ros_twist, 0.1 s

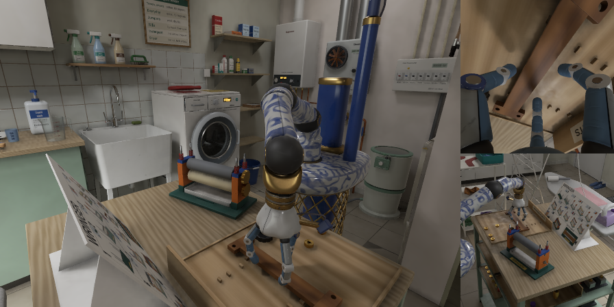R 624 267 48, 0 0 -100, 100 -6 0, 71, tips 0 -44 146, 38 22 147, -38 22 147. Base. Camera 1005 517 444, -66 -69 -30, -72 69 1

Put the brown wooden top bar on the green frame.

twist: {linear: {x: 0.000, y: 0.001, z: -0.053}, angular: {x: 0.04, y: 0.01, z: -0.04}}
gripper: {position: 0.071}
thumb: {thumb_x: 0.000, thumb_y: 0.000, thumb_z: 0.000}
index: {index_x: 0.000, index_y: 0.000, index_z: 0.000}
middle: {middle_x: 0.000, middle_y: 0.000, middle_z: 0.000}
cmd_vel: {linear: {x: 0.000, y: 0.000}, angular: {z: 0.00}}
